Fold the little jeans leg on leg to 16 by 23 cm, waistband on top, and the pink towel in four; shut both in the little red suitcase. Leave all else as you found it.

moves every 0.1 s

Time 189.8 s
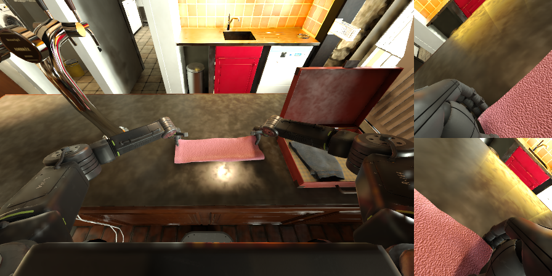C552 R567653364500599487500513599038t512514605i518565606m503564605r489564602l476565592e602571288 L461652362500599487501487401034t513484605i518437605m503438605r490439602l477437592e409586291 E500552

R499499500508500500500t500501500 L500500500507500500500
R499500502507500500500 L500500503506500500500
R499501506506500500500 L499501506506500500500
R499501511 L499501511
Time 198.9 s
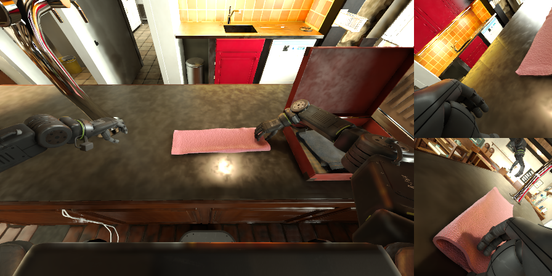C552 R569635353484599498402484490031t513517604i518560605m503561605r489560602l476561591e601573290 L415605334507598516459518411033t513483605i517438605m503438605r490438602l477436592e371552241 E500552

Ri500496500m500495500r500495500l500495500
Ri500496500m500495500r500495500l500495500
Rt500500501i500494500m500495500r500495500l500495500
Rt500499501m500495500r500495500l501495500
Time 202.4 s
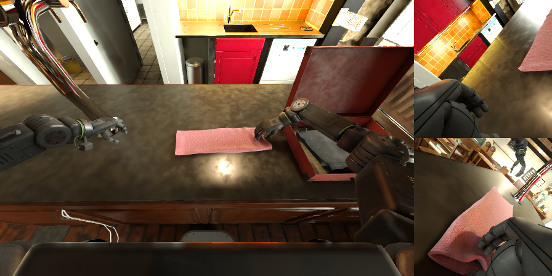C552 R568634352486599498402486490032t513517605i518563606m503561606r489561603l476565592e602571288 L415605334507598516459517411033t513483605i517438605m503438605r490438602l477436592e370551240 E500552

R499494499500500497500t500495500i499506499m500509499r500506499l501504499
R499495499500500497500i500499500m500502500l501502500
R499496499500500497500m500497501r500502500
R499496498501500497500i500497501
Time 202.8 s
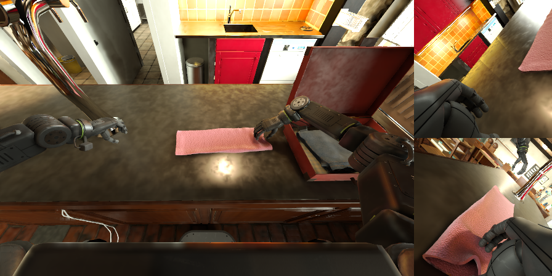C552 R568632352490599498401490490043t512512605i518568605m503568605r489567602l477569592e603570288 L415605334507598516459517411033t513483605i517438605m503438605r490438602l477436592e370551240 E500552

R499495498501500497500
R498495498501500497500i500499500
R498494499
R498493499500500498500
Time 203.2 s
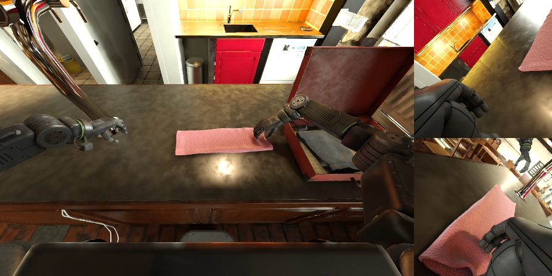C552 R568630352493600499401493490042t512512605i517566605m503567605r490567602l477569592e604569287 L415605334507598516459517411033t513483605i517438605m503438605r490438602l477436592e370551240 E500552

R498492499500500498500
R497491499500500498500
R497491499500500498500
R497491498500500498500e500492503
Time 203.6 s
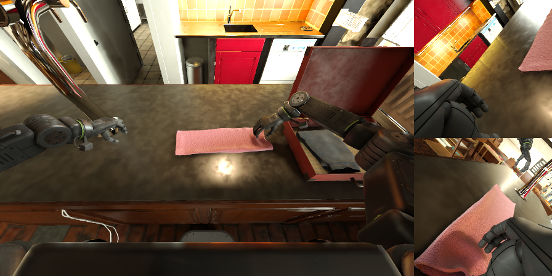C552 R567627352496600499401496490042t512512605i517566605m503567605r490567602l477569592e605567287 L415605334507598516459517411033t513483605i517438605m503438605r490438602l477436592e370551240 E500552

hold
R499496499
hold
R500499499
hold
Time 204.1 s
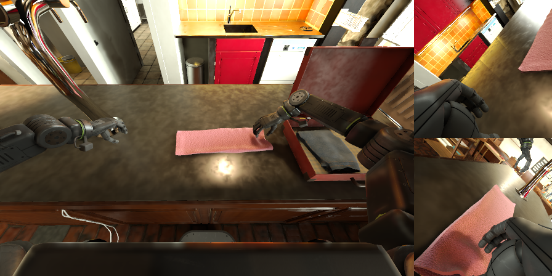C552 R566626352497600499401496490042t512512605i517566605m503567605r490567602l477569592e605565288 L415605334507598516459517411033t513483605i517438605m503438605r490438602l477436592e370551240 E500552

R500500499
R498501499
R495503500
R493505501
R492507502500500501500
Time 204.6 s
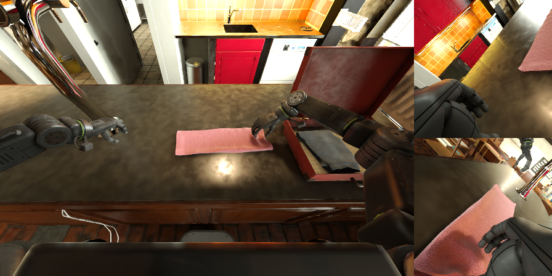C552 R564628352496600499401496490042t512512605i517566605m503567605r490567602l477569592e604566288 L415605334507598516459517411033t513483605i517438605m503438605r490438602l477436592e370551240 E500552

R494509501
R496511500
R498512499
R499512499
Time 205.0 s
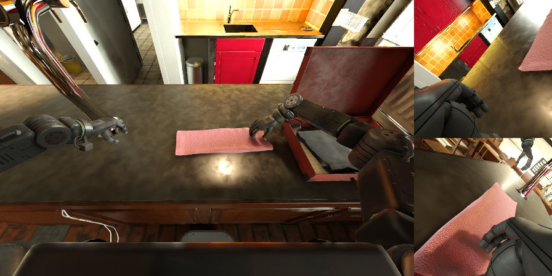C552 R563631353496600499401495490042t512512605i517566605m503567605r490567602l477569592e602568289 L415605334507598516459517411033t513483605i517438605m503438605r490438602l477436592e370551240 E500552

R500511499
R500510498
R500508499
R500507499
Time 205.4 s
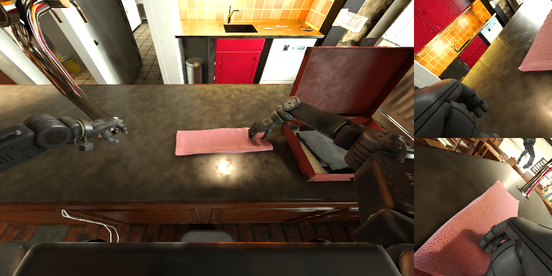C552 R563634353496600499401496490042t512511605i517566605m503566605r490567602l477569592e601570290 L415605334507598516459518411033t513483605i517438605m503438605r490438602l477436592e370551240 E500552

hold
Rt500501500
hold
R501505499500500501500
Ri500501500m500501500
Rt500503500i500498500m500497500r500497500l500498500
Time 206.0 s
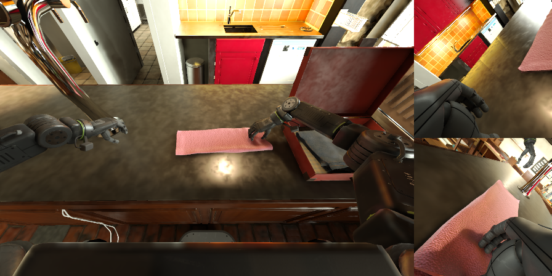C552 R563635354496600500401496490042t512511604i518566605m503566605r490567602l477569592e601570290 L415605334507598516459518411033t513483605i517438605m503438605r490438602l477436592e371552241 E500552

Rt500505500i500495500m500495500r500495500l500495500
Rr500495500
Ri500495500m500495500r500495500l500495500
Ri500495500m500495500r500495500l500495500
